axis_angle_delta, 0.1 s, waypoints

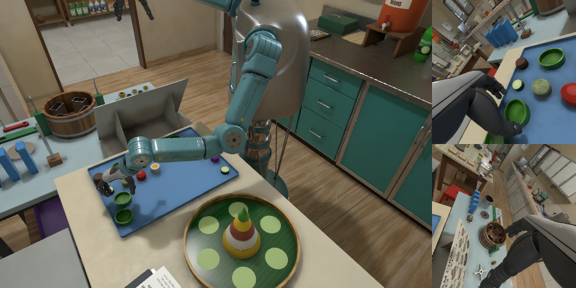R 504 35 479, 0 0 -100, 100 0 0, 96, tips 15 -12 123, 21 106 124, 4 106 125. L 548 498 55, 1 0 -100, -100 3 -1, 65, tips 15 -7 124, 22 -87 125, 4 -87 125. Base. Camera 240 1146 813, -2 -76 -65, -100 3 0

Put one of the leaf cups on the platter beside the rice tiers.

right position: -0.1 0.0 0.0; rotation: -0.65 -0.75 -0.16 0.1
left position: 0.0 0.1 0.0; rotation: 0.02 -0.60 0.80 0.5; gripper: 6.6; thumb: 0.0 0.0 0.0; index: 0.0 0.0 0.0; middle: 0.0 0.0 0.0
base: 0.0 0.0 0.0
